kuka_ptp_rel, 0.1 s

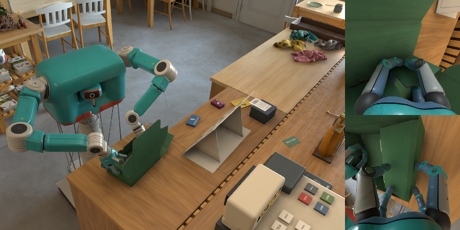R joints 81 54 -77 96 -76 60 -6, 497 -129 873, 2 43 -90, -51 -77 -38, 68, tips 0 -40 123, 41 0 123, 0 41 123, -37 0 122. L joints 103 27 -111 106 -127 70 170, 504 82 816, 62 12 -77, 42 79 46, 2, tips 0 8 123, 7 0 122, 0 -7 122, -7 0 123. Torso joints 373. Base. Camera 1348 -644 1973, -55 55 -63, 68 73 5

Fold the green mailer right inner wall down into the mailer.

R: PTP_REL {A1 0.83, A2 -0.76, A3 -1.16, A4 0.30, A5 -2.04, A6 0.64, A7 1.95}
R: GRIP(72.7)
R: SET_thumb({thumb_x 0.0, thumb_y -4.0, thumb_z 1.1})
R: SET_index({index_x 7.7, index_y 0.0, index_z 1.6})
R: SET_middle({middle_x 0.0, middle_y 7.3, middle_z 1.7})
R: SET_ring({ring_x -8.9, ring_y 0.0, ring_z 1.8})
L: GRIP(0.0)
